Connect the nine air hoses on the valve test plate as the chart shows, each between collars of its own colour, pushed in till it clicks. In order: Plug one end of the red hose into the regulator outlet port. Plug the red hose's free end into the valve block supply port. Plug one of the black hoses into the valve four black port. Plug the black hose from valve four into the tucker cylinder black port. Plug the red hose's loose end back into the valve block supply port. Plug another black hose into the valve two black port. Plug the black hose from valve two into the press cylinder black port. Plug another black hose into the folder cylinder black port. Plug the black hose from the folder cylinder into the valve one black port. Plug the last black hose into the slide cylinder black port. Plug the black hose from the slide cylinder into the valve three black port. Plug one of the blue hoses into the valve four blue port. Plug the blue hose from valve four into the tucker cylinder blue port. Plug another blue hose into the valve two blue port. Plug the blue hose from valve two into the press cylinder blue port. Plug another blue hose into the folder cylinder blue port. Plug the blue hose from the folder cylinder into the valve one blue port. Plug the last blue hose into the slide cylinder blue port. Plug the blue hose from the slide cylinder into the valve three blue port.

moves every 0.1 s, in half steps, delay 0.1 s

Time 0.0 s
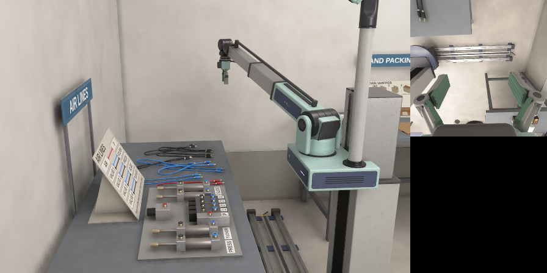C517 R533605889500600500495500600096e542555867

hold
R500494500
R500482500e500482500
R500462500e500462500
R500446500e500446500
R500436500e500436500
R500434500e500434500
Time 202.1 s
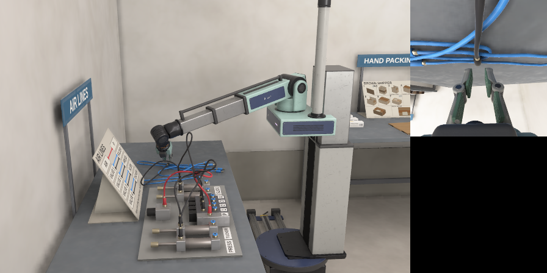C517 R452682764509575565401500513018e469634737

R500516497
R500522497
R499522499
R499516499
R500508500
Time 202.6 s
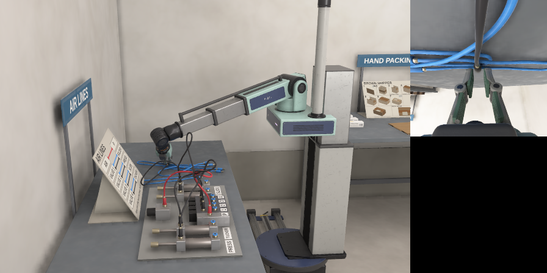C517 R452685763509575565401500513018e469637737

hold
R500502500500500500482
hold
R500500500
hold
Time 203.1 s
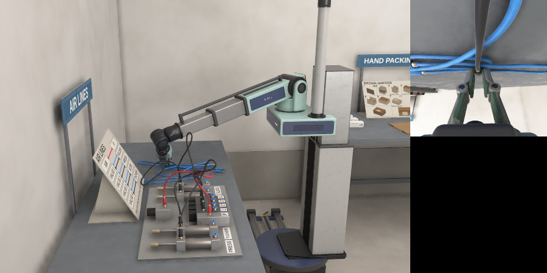C517 R452686763509575565401500513012e469637737

hold
hold
R501472499
R504442493497502500500
R512408478493506502500
R524394460487512502500
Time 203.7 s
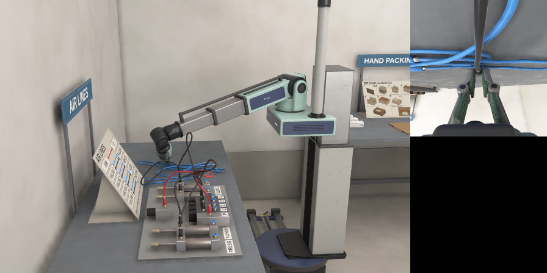C517 R452680763509576565401500514011e469630736

R540402434480520503500
R554420414472526506500
R562440399468532508500
R566456392466534509500
R565468388466534512500
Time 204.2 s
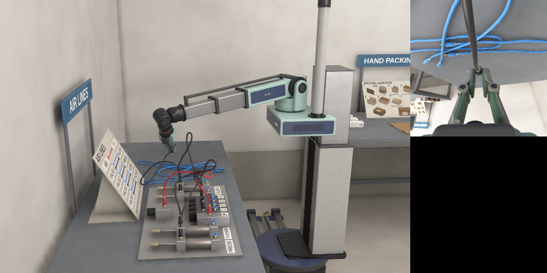C517 R463661744515587546405499533011e476610730

R565478388468534514500
R566484386466534515500
R566490386468534517500
R565494388468532519500
R563496386468532519500
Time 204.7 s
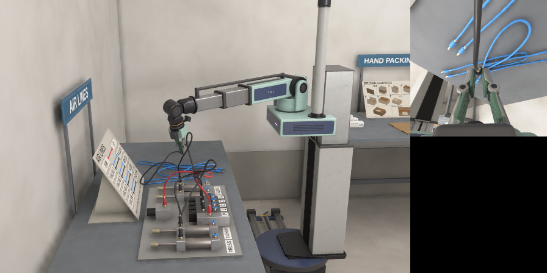C517 R477658720513597521416499554011e491602723

R562500388468534522500
R562500388470534524500
R562502388471534525500
R562500388474532525500
R562500388475532526500
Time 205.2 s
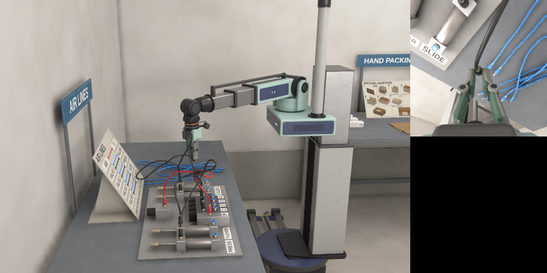C517 R491657697498600499432499573011e511600714

R560500389477534528500
R559500391477534530500
R558500389480532530500
R555500389481532532500
R553500388483532533500
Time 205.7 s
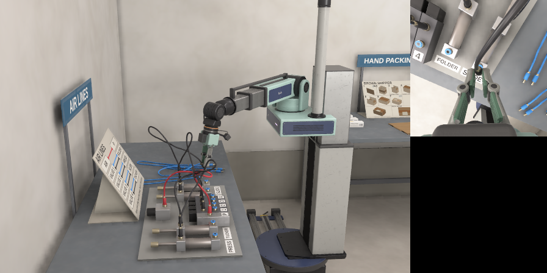C517 R502657676477597488450499586011e533602700

R550502388483532533500
R546502390485532533500
R538506390487532534500
R527510393490532534500
R507520397491532536500
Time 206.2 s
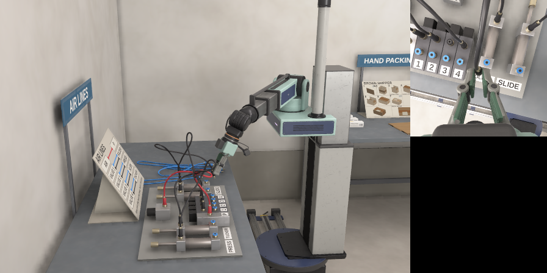C517 R512658652451586486472500596011e553608680

R486528404493532534500
R459540421495528531500
R439546440496522524500
R434542462499514516500
R441532481
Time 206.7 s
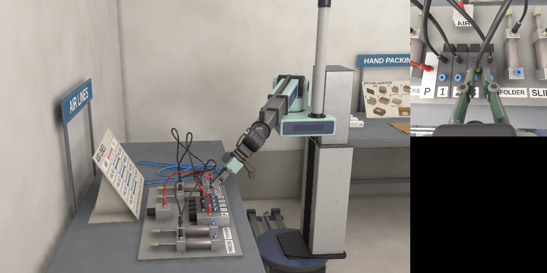C517 R506665634431573495493500600011e554621659

R463518493
R482508499499500501500
hold
hold
hold
